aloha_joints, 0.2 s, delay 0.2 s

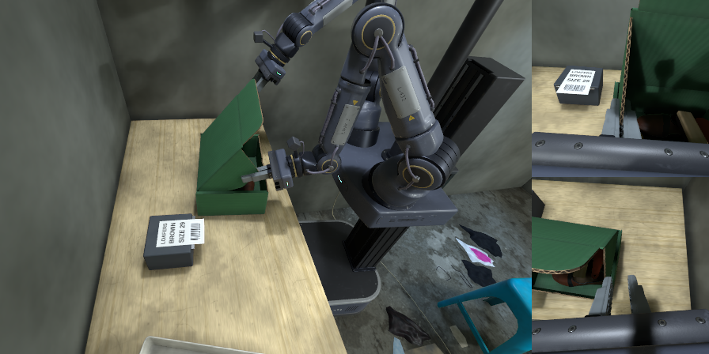R joints -45 10 -32 119 -35 28 21, 469 -162 1092, 54 7 -84, 23 -97 7, 20. L joints -46 56 -35 136 19 -66 9, 499 123 988, 95 1 -31, 1 -100 1, 2. Torso joints 567. Base. Camera 566 637 1515, -16 -69 -71, -99 12 11
[-0.796, 0.970, -0.604, 2.368, 0.332, -1.159, 0.160, 0.02, -0.777, 0.177, -0.558, 2.074, -0.603, 0.480, 0.374, 0.18, 0.567, 0.000, 0.000, 0.000]

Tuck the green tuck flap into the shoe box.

[-0.795, 0.969, -0.604, 2.367, 0.330, -1.156, 0.161, 0.00, -0.603, 0.202, -0.421, 1.820, -0.309, 0.739, -0.239, 0.18, 0.567, 0.000, 0.000, 0.000]
